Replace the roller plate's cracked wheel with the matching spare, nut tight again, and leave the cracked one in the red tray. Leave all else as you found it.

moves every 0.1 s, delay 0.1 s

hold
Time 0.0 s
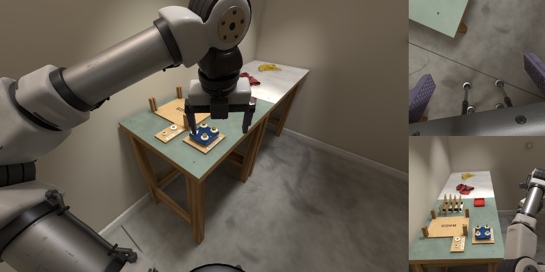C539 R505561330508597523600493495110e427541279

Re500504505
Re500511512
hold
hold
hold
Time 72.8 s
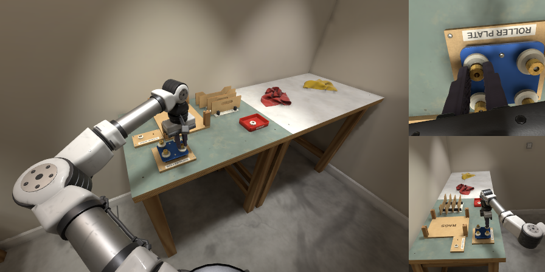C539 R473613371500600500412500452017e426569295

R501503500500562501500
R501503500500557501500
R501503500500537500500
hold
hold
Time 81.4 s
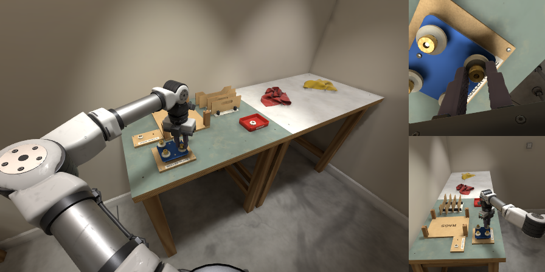C539 R473613371500600500599500485023e428555293

R500500500500439500500e502494499
R501500500500439500500e500500500
R500500500500439499500
R500499500500439500500e499502500
R500500500500443500477
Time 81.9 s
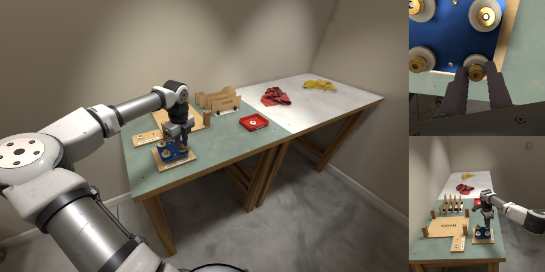C539 R473613371500600500565500576023e429551292

R500501500500464500500
R500499500500486500500
hold
hold
hold
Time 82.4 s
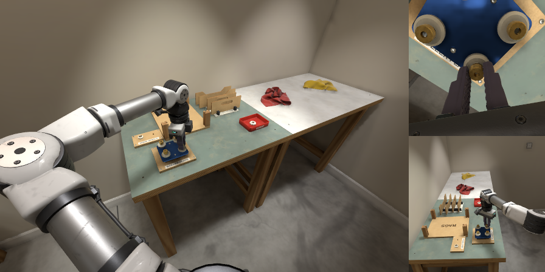C539 R473613371500600500516500599017e429551292

R500501500500505500500
R500501500500525500500
R500501500500547500500e495516502
R500501500500559500500
R500501501500561500500
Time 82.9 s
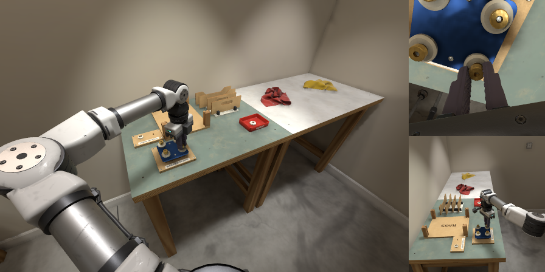C539 R473613370500600500558500581017e428554293

R500501501500562501500
R500500501500562501500
R500500501500562500500
R501500501501561500500
R501500501501561500500
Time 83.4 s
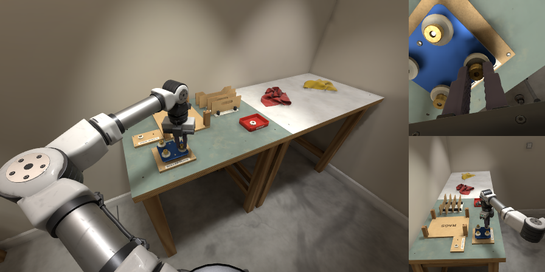C539 R473613370500600500599500483017e427561294

R501500501500562500500
R501500501500562501500
R501500501501562501500
R502500501500562500500
R502500501500562500500
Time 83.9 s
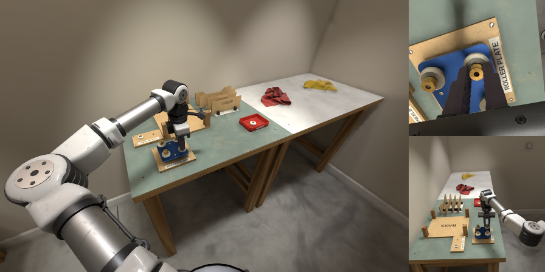C539 R472613370500600500528500404017e426566294

R502500500500562500500
R502500500500562500500
R502500500500561500500
R502500500500561500500
R502500499500562501500e501494500
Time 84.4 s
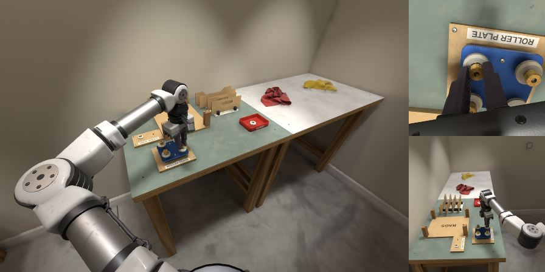C539 R472613371500600500426500433017e426570295

R501500499500562501500
R501500499500562500500
R501500499500558500500
R501500499500537501500
hold
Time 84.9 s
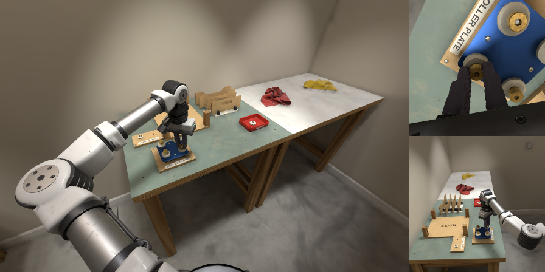C539 R473613371500600500405500532017e426570295

R500500499500503500500
hold
hold
R500500499500500500510
R500500499500500500507
hold
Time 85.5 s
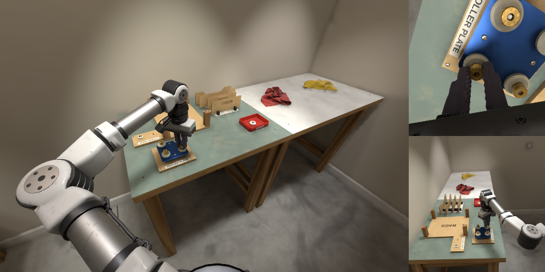C539 R473613371500600500407500538017e426571296

hold
R500500500500495500500
R501500500500475500500
R501500500500453500500
R500500500500441500500
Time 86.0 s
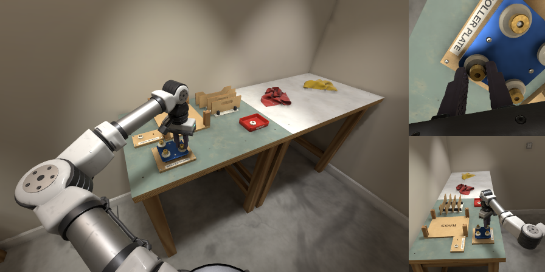C539 R473613370500600500401500514024e426570295

R499500500500439499500
R500500500500439499500
R500500500500439499500
R500500500500439499500
R500500500500439499500
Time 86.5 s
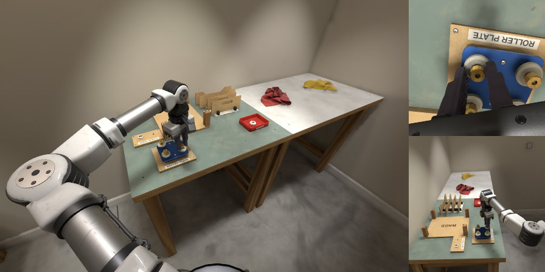C539 R473614370500600500444500417024e426566295

R500500500500439500500
R500500500500439500500
R500500500500439499500
R500500500500439499500
R500500500500438499500
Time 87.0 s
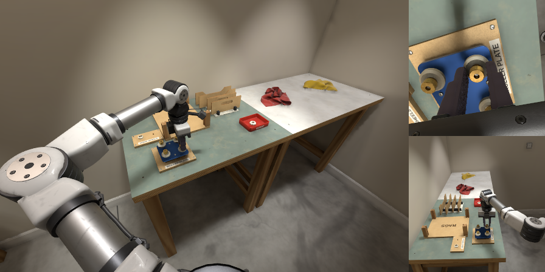C539 R473613371500600500550500413024e427561294

R500500500500438500500
R500500500500439500500
R500500500500439500500
R500500500501439500500
R500500500501439499500e500498499
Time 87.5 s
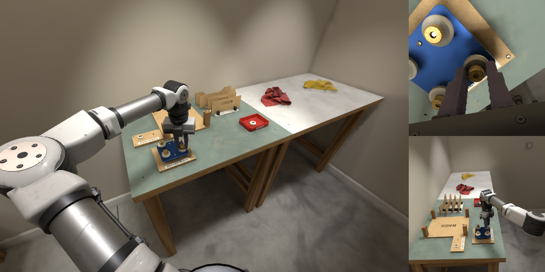C539 R473614371500600500600500508024e428554293

R500500500500439499500
R500501500500439499500e502495500
R500499500500439500500e500502501
R500500500500443500477
R500501500500464500500
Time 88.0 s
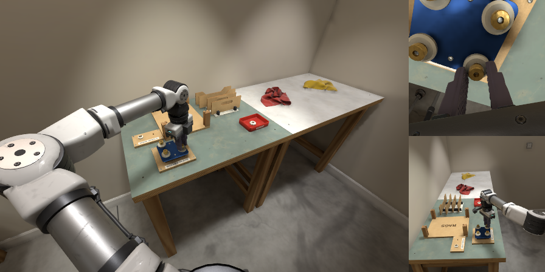C539 R473613371500600500537500593024e429552292

R500499500500486500500
hold
hold
hold
R500501500500505500500
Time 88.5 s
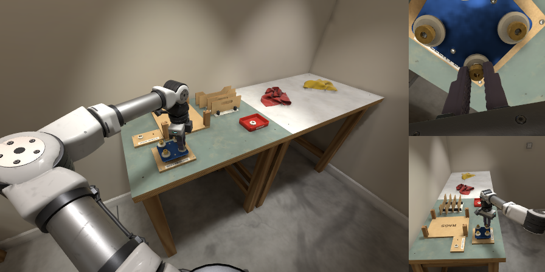C539 R473613371500600500516500599017e429551292

R500501500500525500500e497510502
R500501500500547500500
R500500500500559500500
R500500501500562501500
R500500501500561501500
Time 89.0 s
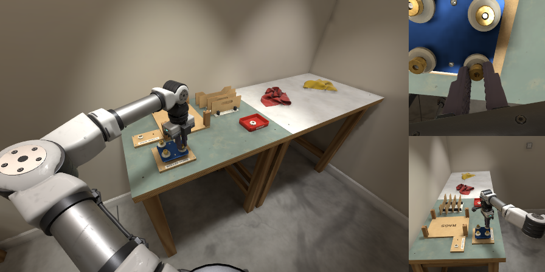C539 R473613370500600500567500574017e428556293

R500500501500561501500
R500500501500561500500
R501500501500561500500
R501500501500561501500
R501500501500562501500
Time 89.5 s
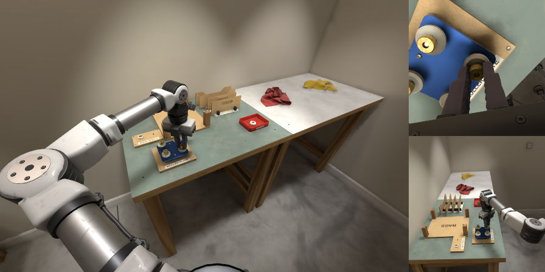C539 R473614370500600500596500472017e426562294

R501500501501561500500
R501500501501561500500
R501500501500561500500
R502500501500561500500
R502500500500562501500
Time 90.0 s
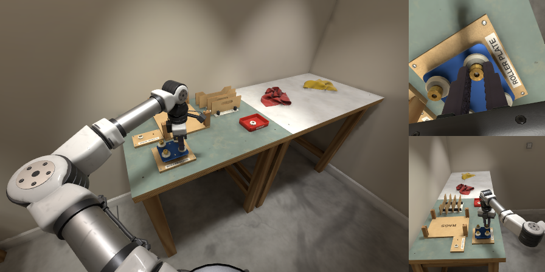C539 R472614370500600500517500401017e426567295

R502500500500562501500
R501500500500561500500
R501500500500561500500
R501500500500561500500e500496499
R501500500500562500500
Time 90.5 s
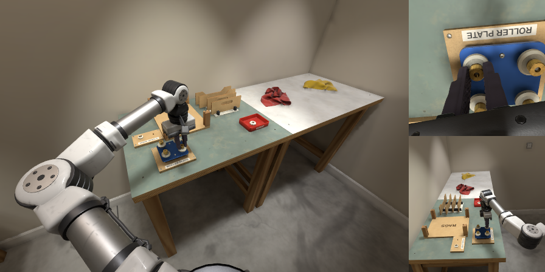C539 R472614371500600500412500452017e426570295

R501500499500562501500
R501500499500557501500
R501500499500536501500
R501500500500514500500
hold
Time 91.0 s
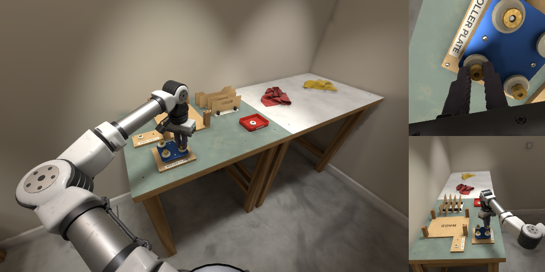C539 R473614371500600500407500537017e426571296

hold
R500500499500500500510
R500500499500500500506
hold
hold
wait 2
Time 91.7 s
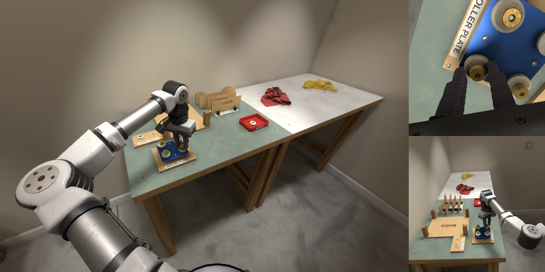C539 R473614370500600500407500538023e426571296

R500500501500495500500
R500500501500476500500
R500500500500455500500
R500500499500444500500
R500500500500442499500
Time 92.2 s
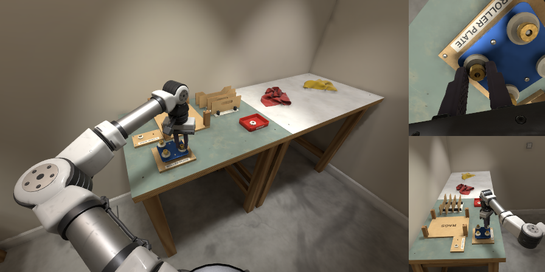C539 R473614371500600500400500494023e426570295

R500500500500442499500
R500500500500442499500
R500500500500442499500
R500500500500442499500
R500500500500442500500
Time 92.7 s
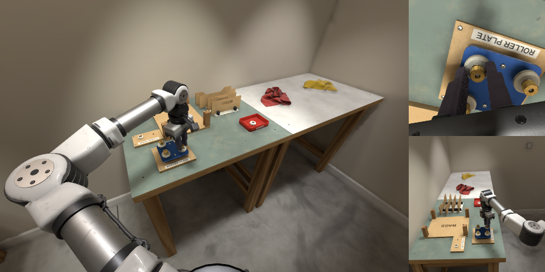C539 R473614371500600500456500410023e426566294

R500500500500442500500
R500500500500442499500
R500499500500442499500
R500500500500442499500
R500500500500442500500
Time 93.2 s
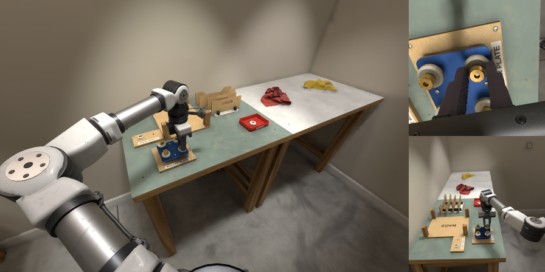C539 R473614371500600500558500418023e427560294

R500500500500442500500
R500500500500442499500
R500500500500442499500
R500500500500442500500
R500500500500442500500e501498500
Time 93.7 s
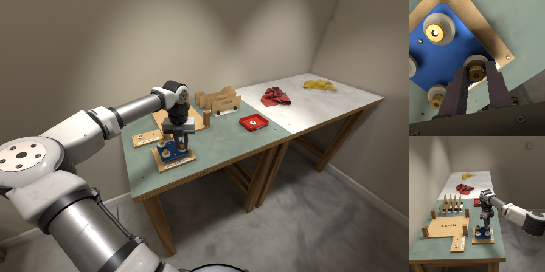C539 R473614371500600500599500511023e428554292

R500499500500442500500
R500500500500442499500e499501499
R500499500500442500500e499502500
R500501499500442500500
R500500500500446500477e501498500
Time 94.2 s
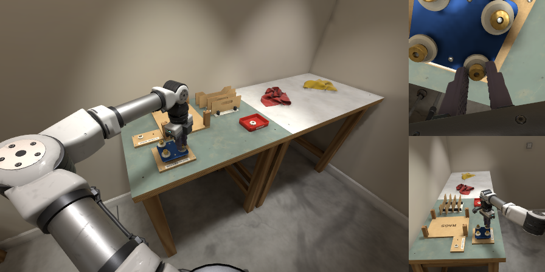C539 R473614371500600500539500592023e429553292

R500499500500465500500
hold
hold
hold
hold
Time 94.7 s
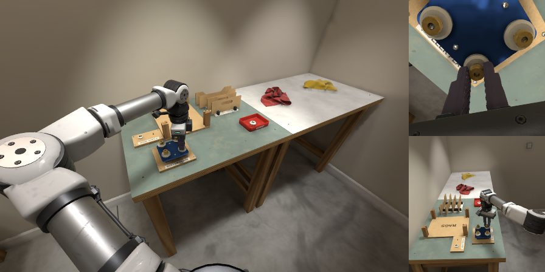C539 R473613371500600500498500600017e429551292

R500501500500504500500
R500501500500523500500
R500501500500545500500
R500501500500556500500
R500500500500558500500
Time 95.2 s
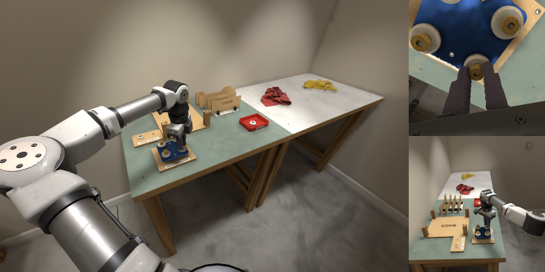C539 R473613371500600500541500591017e428554293

R500500501500558500500
R500500501500558500500e497515503
R500500501500558500500
R500500501501558500500
R501500501501558500500
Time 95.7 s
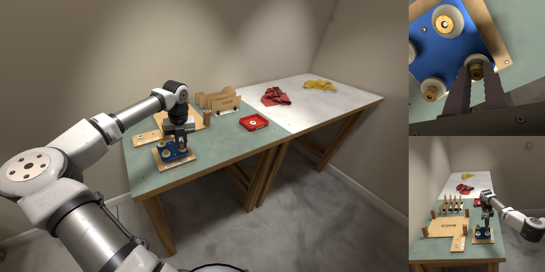C539 R473613370500600500598500520017e427561294

R501500501500557501500
R501500501500557501500
R501500501501558500500
R501500501501558500500
R501500501500558500500
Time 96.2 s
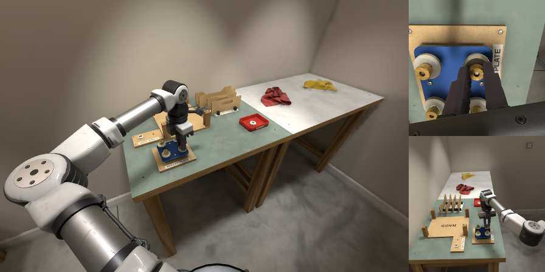C539 R473614370500600500557500418017e426565294

R501500501500558501500
R501500500501558501500
R502500500501558500500
R502500500500558500500
R502500500500558500500
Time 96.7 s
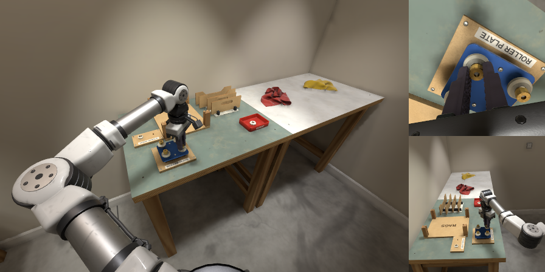C539 R473614371500600500456500410017e426569295

R501500500500558500500e500495499
R501500500500558500500
R501500500500556501500
R501500500500549501500
R501500500500540500500
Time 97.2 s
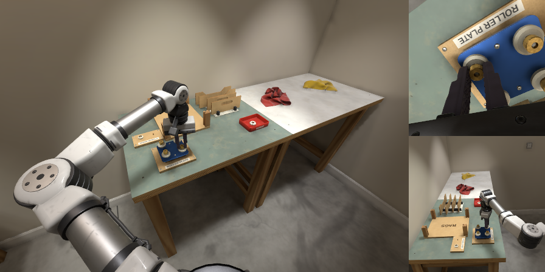C539 R473614371500600500402500482017e426570295

R501500500500533500500
R501500500500528500500
R501500500500517500500
hold
hold
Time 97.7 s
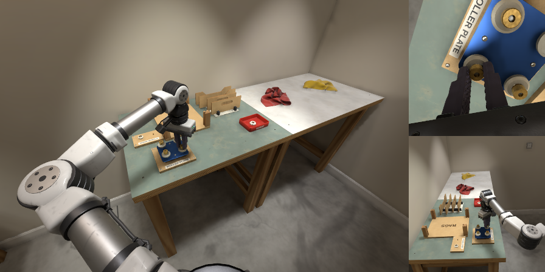C539 R473614371500600500407500537017e426571296

R501500500500500500511
hold
hold
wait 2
R500500500500500500500
hold
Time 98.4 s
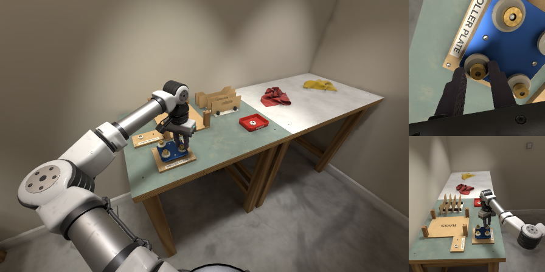C539 R473614371500600500407500537028e426571296

R499495500
R500488500
R500478499501497500500
R500472498503492501532
R501474494508481501500
R502479491513469500500
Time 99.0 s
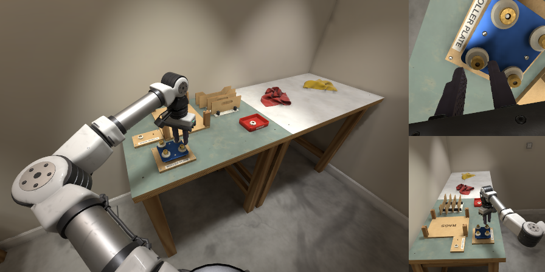C539 R473606370499600502405499532028e426567295

R502483489516462497500
R502485489518461495500
R502485489518460493500
R503485489519460491500
R503485489519462488500
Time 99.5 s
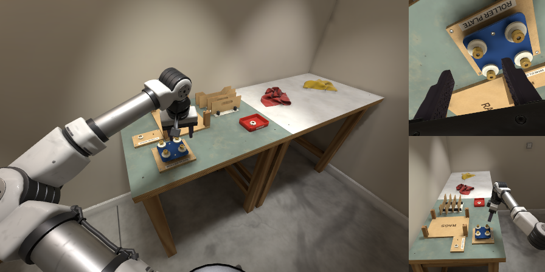C539 R474596365494596529405504468060e420561282

R503485488520463486500
R502485489519466484500
R502486490518470484500
R502490493513478487500
R501494495508486492500
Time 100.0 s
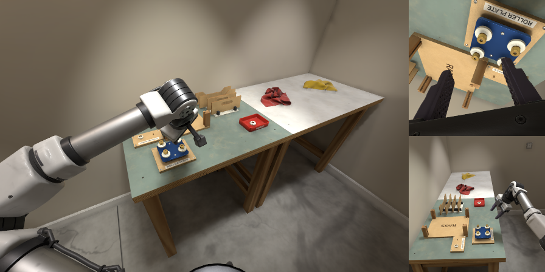C539 R475588359488582555448542426060e416561270

R500497498504494496500
hold
hold
hold
hold
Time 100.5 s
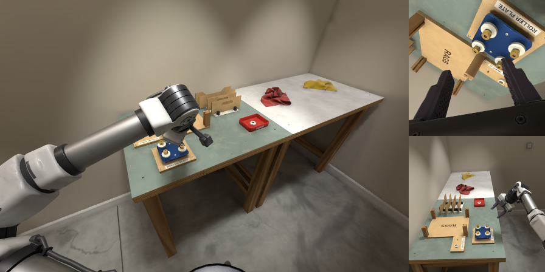C539 R476586358487579560461552424060e415561268

hold
hold
hold
hold
hold
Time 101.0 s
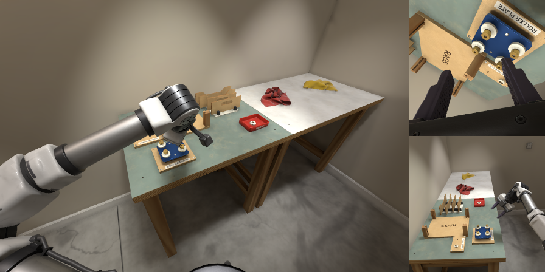C539 R476586358487579560461552424060e415561268

hold
hold
hold
hold
hold
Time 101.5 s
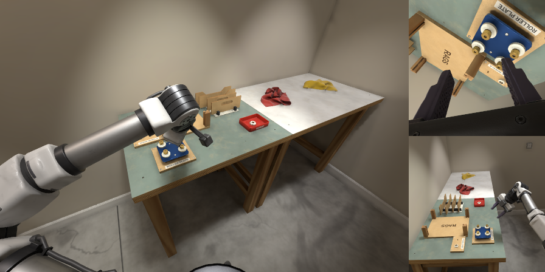C539 R476586358487579560461552424060e415561268

done
